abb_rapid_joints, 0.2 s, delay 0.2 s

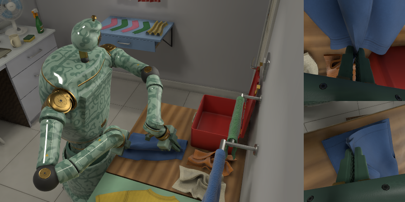R joints 65 66 -64 136 -112 78 -140, 362 -152 56, -7 53 -84, 1 84 54, 3. L joints 104 -17 -110 58 -142 100 -137, 601 -76 43, 46 27 -84, 3 95 32, 7. Torso joints 211. Base. Camera 823 -947 1026, -29 74 -61, 94 34 -4
T_ROB_R: MoveAbsJ [64.6,65.6,-63.6,136.0,-112.5,78.2,-139.8], vmax, fine, tool0;
T_ROB_R: g_MoveTo 3.4;
T_ROB_L: MoveAbsJ [103.8,-16.9,-109.7,58.1,-142.1,100.0,-136.8], vmax, fine, tool0;
T_ROB_L: g_MoveTo 6.6;
Set_torso [211.1];
Set_base [0.0,0.0,0.0];

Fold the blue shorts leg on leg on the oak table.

T_ROB_R: MoveAbsJ [59.9,67.1,-64.2,133.2,-110.1,72.2,-144.0], vmax, fine, tool0;
T_ROB_R: g_MoveTo 0.0;
T_ROB_L: MoveAbsJ [102.2,-18.9,-111.3,55.2,-142.7,99.4,-136.7], vmax, fine, tool0;
T_ROB_L: g_MoveTo 5.2;
Set_base [0.2,-0.1,0.0];
